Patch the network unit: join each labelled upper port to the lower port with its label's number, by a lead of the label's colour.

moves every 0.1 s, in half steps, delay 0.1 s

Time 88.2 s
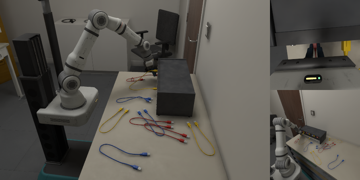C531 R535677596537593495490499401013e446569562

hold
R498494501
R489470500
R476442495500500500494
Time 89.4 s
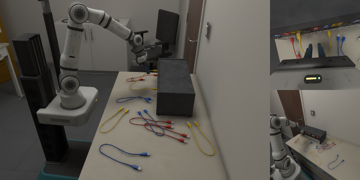C531 R521659564537592492480499402018e423556544

R494556379500508500500
R495556391498506501500
R496552424498504501500
R497544458
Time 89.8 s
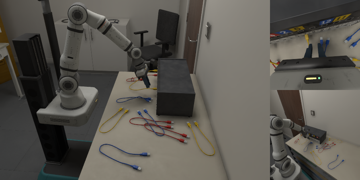C531 R519670539537593490475500403018e426556538

R499526483
R500510496
hold
hold
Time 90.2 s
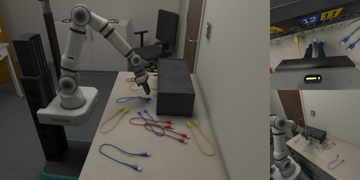C531 R518677533536593490475499403018e430558536

hold
R500518500
R500536500
R500544500501498502500
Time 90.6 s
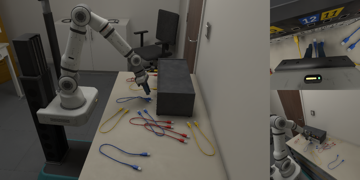C531 R518678533537593490475499403018e431558536

R500536500
R500528500
R500522500
hold
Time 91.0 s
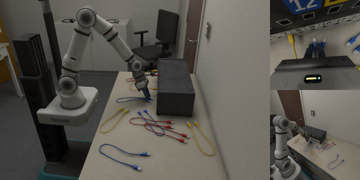C531 R519686533536593490476499403018e437560537

hold
R500502500500500500482
hold
hold
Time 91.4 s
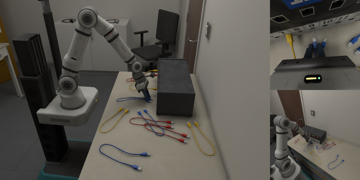C531 R519687533536593490476499403018e438561537

hold
hold
hold
hold
